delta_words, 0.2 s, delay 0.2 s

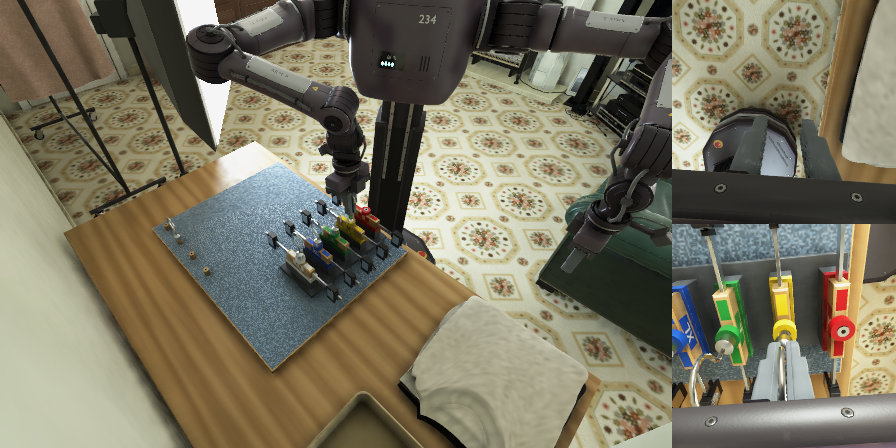R 39 648 669, 9 99 -9, 71 0 70, 4. L 514 615 472, 0 100 0, -72 0 -70, 29. Base. Camera 1542, 0 73 69, 100 0 0

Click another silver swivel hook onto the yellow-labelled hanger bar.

R left 2 down 4 away 3 tipleft 1 close 4 L right 0 tipaway 0 B500500500
